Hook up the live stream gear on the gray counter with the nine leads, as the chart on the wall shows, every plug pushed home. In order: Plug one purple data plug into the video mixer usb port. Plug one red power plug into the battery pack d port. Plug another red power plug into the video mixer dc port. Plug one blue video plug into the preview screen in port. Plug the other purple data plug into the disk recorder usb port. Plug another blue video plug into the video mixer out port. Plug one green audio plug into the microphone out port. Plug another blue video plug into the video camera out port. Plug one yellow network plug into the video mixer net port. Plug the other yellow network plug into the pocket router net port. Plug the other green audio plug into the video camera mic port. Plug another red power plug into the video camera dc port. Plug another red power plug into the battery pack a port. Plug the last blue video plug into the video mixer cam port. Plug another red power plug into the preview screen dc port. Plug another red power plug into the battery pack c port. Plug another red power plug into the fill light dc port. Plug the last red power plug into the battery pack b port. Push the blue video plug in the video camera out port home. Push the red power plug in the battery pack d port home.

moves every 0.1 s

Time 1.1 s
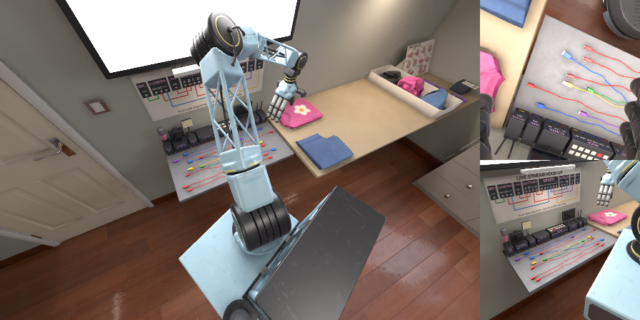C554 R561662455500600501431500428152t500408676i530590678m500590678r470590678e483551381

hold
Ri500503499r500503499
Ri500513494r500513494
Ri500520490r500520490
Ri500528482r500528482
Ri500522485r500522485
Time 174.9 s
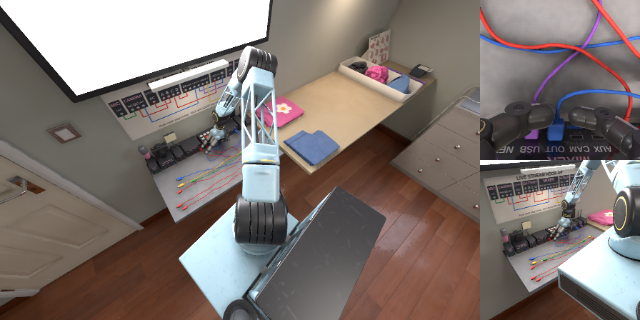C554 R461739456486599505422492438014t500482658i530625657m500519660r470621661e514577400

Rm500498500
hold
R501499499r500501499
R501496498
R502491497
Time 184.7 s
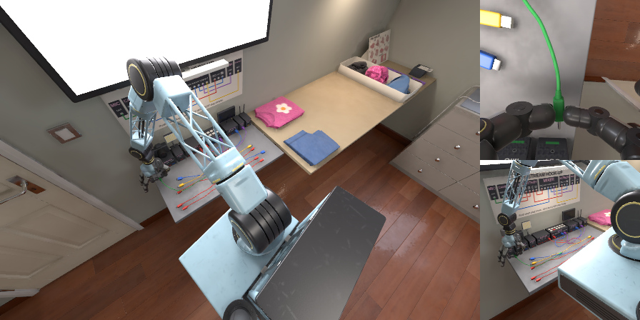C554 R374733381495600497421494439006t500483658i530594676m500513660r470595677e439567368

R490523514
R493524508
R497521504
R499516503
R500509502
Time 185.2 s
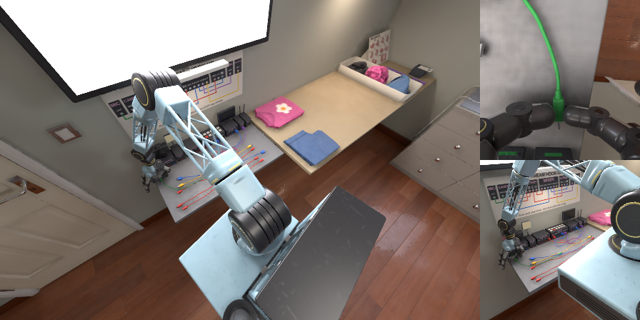C554 R371744385496600497421495439006t500483658i530594676m500513660r470595677e435578370

hold
hold
hold
R500500500
Rt500503499m500496498
Rt500500499m500499500
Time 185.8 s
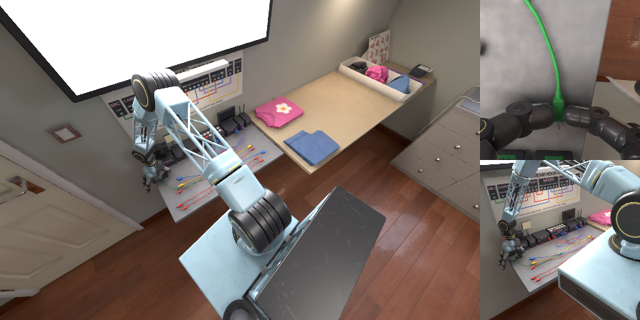C554 R371745385496600497421495439007t500483658i530594676m500514660r470595677e435579371

Rt500499500m500501500
Rt500499500
Rt500499500m500501500
Rt500498500i500502499m500502500r500502499
Rt500495500i500506498m500506500r500505497
Rt500494500i500517491m500506500r500517491
Rt500497500i500520489m500504500r500519489
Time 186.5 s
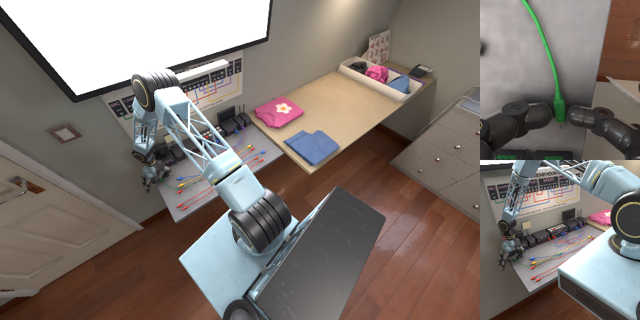C554 R371745385496600497421495439017t500478658i530601673m500519660r470600674e435579371

Ri500519488r500518488
Ri500514490r500512491
Ri500510492r500510492
R502500497r500508494
R505500492
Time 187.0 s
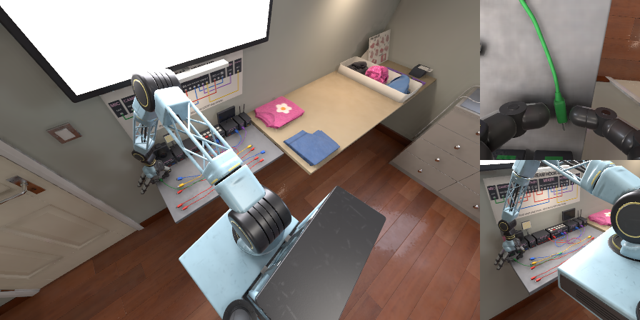C554 R371745385496600497421495439020t500477658i530623659m500520660r470622659e435579370

R508500488
R509500487i500501499
R508499490r500501499
hold
Rr500502498
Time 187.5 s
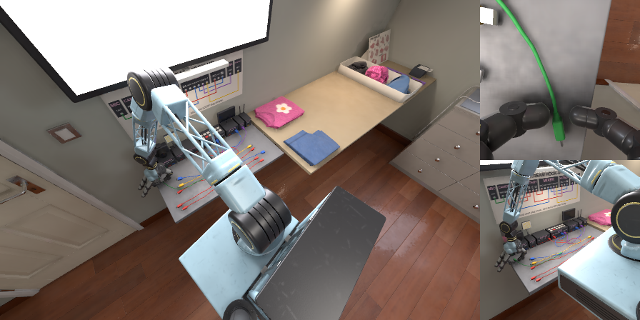C554 R375744380496600497421495439020t500477658i530624657m500520660r470623659e434576368

hold
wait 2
R501500501
R501500502500501500500
R501502502
R501504501
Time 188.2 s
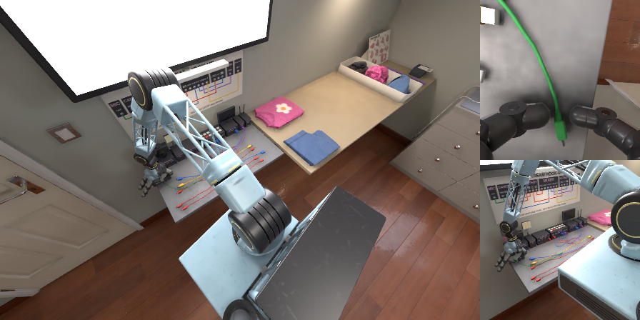C554 R375745381496600497421495439020t500477658i530625657m500520660r470623659e434576368

R501505500
R500500500
Rt500500501
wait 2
Rt500500501
hold
Rm500499500r500502498
Rt500504500m500496500
Rt500505500m500495500
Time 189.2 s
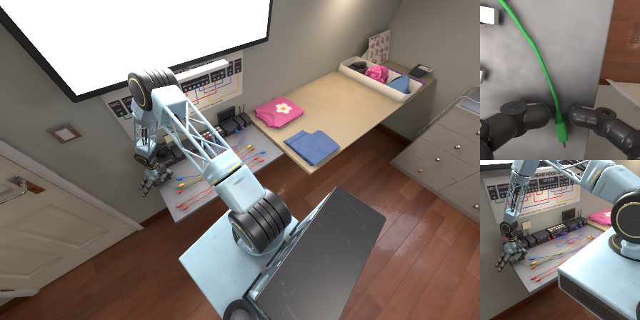C554 R375745381496600497421495439018t500478658i530625657m500519660r470622659e434576368

Rm500495500
Rt500504500m500495500
Rt500503500m500495500
Rt500503500m500495500
Rt500503500m500495500
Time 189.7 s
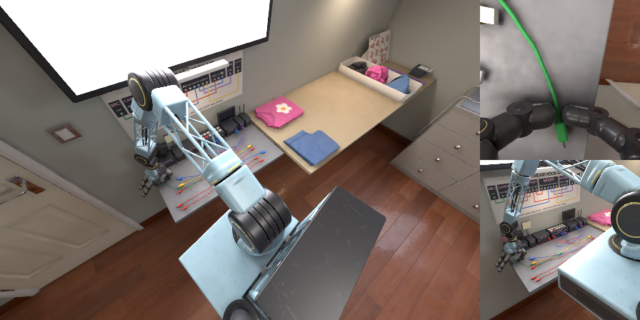C554 R375745381496600497421495439005t500484658i530625657m500512660r470622660e434576369

Rt500504500m500495500
Rt500504500m500496500
Rt500502498i500499501m500495497r500502498
Rt500503498i500496504m500494496r500500499
Ri500494505r500499501
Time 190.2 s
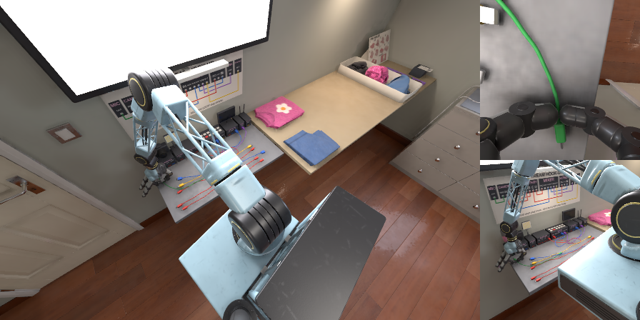C554 R375745381496600497421495439000t500486658i530624658m500509660r470621661e434576369

Ri500495504m500494497
Rr500501499
Ri500496503
hold
Rr500498501
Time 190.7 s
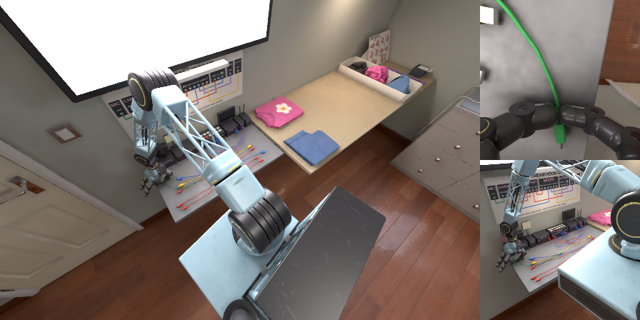C554 R375745381496600497421495439000t500486658i530617664m500509660r470620661e434576369

R502499499r500497502
R506499493r500496503
R510498488
R512497484
R509495488
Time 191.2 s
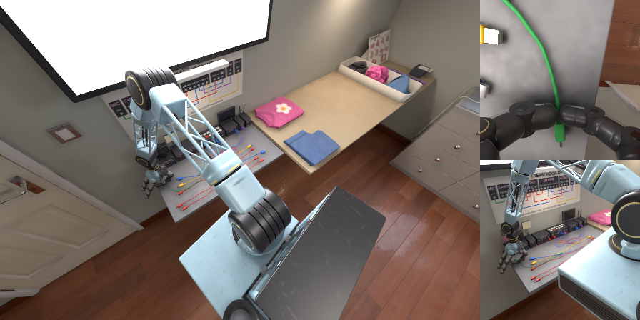C554 R378745377496600497421495439000t500486658i530616664m500509660r470615664e434574367

R501492500501499500500
R493489513502499500500
R489489521503499500500
R488491521504499500500
R489494519
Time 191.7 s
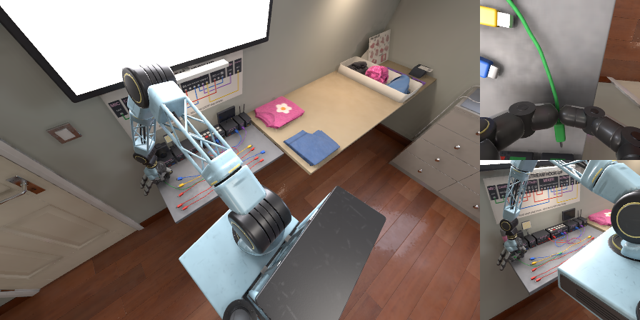C554 R376740382496600501422497438000t500486658i530616664m500509660r470615665e434571365

R491496515502499500500
R496499510
hold
hold
hold
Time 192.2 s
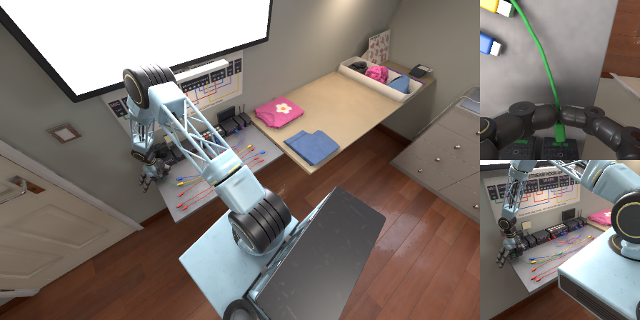C554 R374739386496600502422498437000t500486658i530616664m500509660r470615665e434572366

hold
R498499503500500499500
R495499506499500499500
R493499509
R494500509
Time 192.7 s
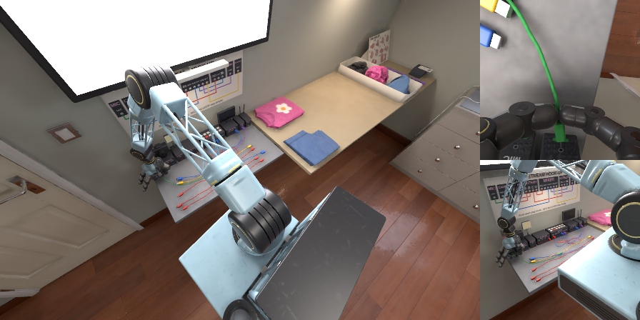C554 R372739388497600502422498437000t500486658i530616664m500509660r470615665e434573367

hold
hold
hold
R500500501
hold
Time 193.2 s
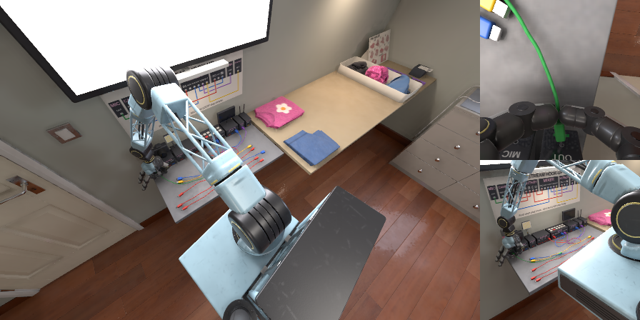C554 R371739389496600502422498437000t500486658i530616664m500509660r470615665e434574368

R498500501
R495499502
R492499503500500499500
R490499504
R491500505
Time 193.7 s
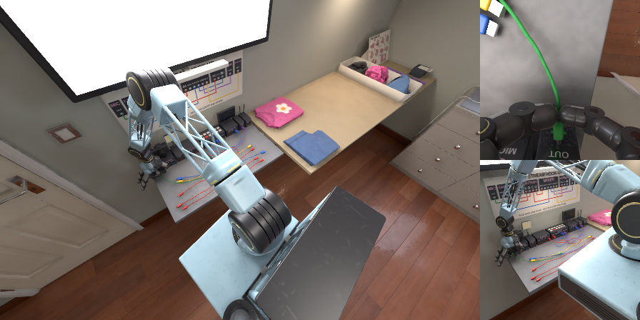C554 R369739390497600502422499437000t500486658i530616664m500509660r470615665e433575368

R493500505
R494499507t500504499i500498501m500494497r500499501
R493499507t500504498i500497502m500493496r500497502
R493499508i500496502m500492496r500496503
R493499508t500505497i500497502m500491495
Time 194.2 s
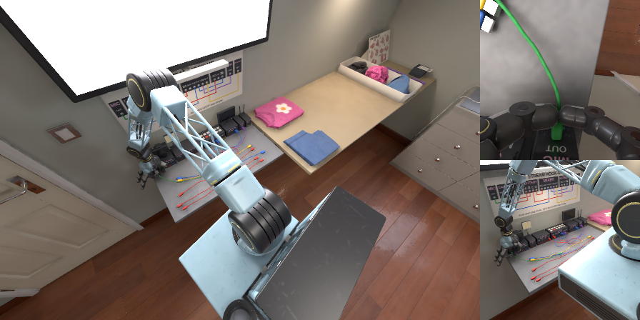C554 R367739391498600502422499437000t500486657i530613666m500509660r470613666e433577368

R494499508i500496503r500496502
R494499509t500506497i500497503m500490494r500497502
R493499509i500496503m500489494r500496502
R492499510500500501500i500496502m500488493r500496502
hold
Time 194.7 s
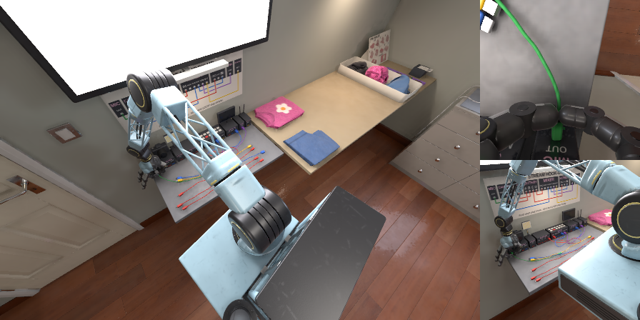C554 R367739391498600501422499438000t500487657i530607670m500508660r470607670e433577369

Rt500507496i500497501m500487492r500496502
Rt500508496i500496502m500486492r500497502
Ri500496503r500496503
Rt500509495i500496503m500485491r500496503
R493499510i500496502m500484490r500496502
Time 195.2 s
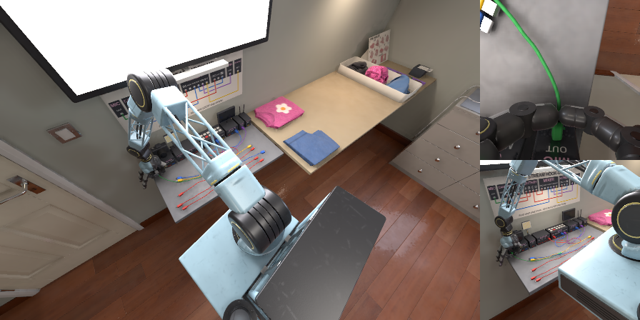C554 R367739391498600501422499438000t500487657i530602673m500508660r470602673e433577369

R496498506r500496502
R499498502t500510495i500497501m500483490r500497501
R500498500i500496502r500496502
R502498499
R502499499
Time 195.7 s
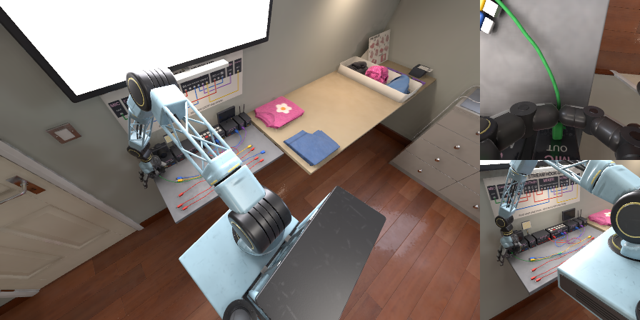C554 R368739391497600502422499438000t500487658i530596676m500508660r470596676e434576368

hold
Rt500511494i500499500m500482489r500499500
hold
hold
Rt500509494i500503499m500484490r500503499
R501500498t500503496i500513493m500494494r500514493
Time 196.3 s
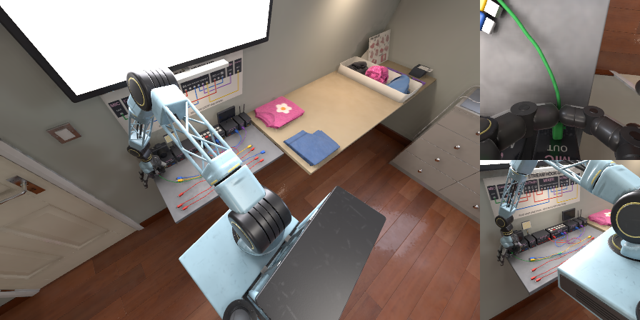C554 R368739391497600501422499438000t500487658i530596675m500508661r470596675e434576368

Rt500496499i500521488m500505498r500519489
Rt500494500i500526483m500509499r500521487
Rt500493500m500510500r500517487
Rt500495501i500511491m500507501r500513490
Rm500502501r500507494
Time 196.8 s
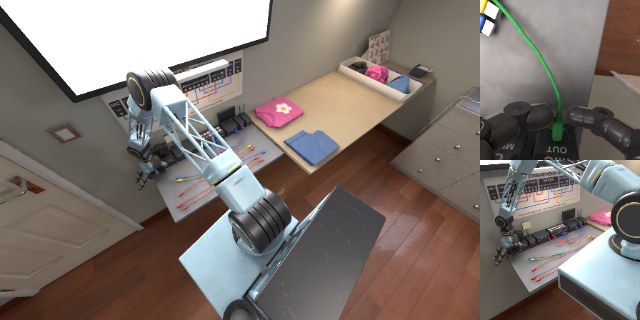C554 R368739390497600501422499438013t500481658i530623658m500518660r470623658e434576368

Ri500501499
Ri500503497
R501499499
R501496498t500501500
R502491497t500501500
R503486496
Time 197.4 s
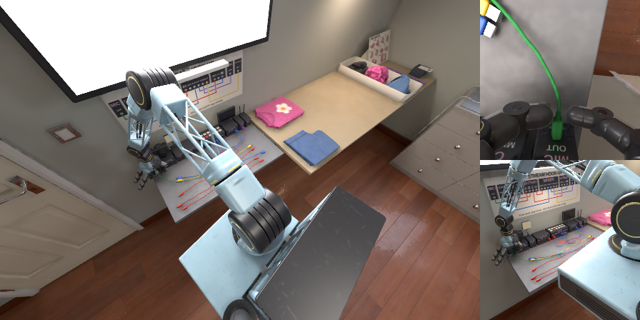C554 R369737390497600501422499438013t500481658i530623659m500517660r470625657e434574367

R504481495
R503483495
R502491497
hold
R500500501
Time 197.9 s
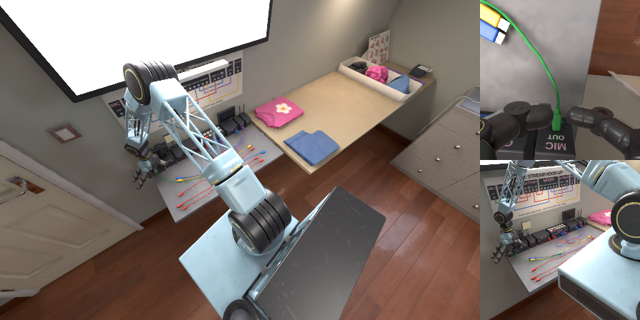C554 R370731388497600502422499438013t500481658i530623659m500517660r470625657e436569366

hold
hold
hold
R514495501500501500500t500496500m500503500
R529491502500505500500t500493500m500507500
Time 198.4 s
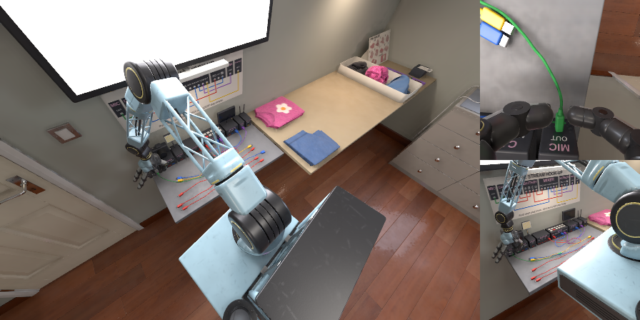C554 R373730388497600502421499438015t500480658i530623659m500518660r470625657e437568366

R541488503500513500500t500490500m500510500
R543488503499521500500t500488501m500512500
R543490502499528499500t500489502m500510500
R544491503499533499500t500492501
R543492503499534499500t500496500
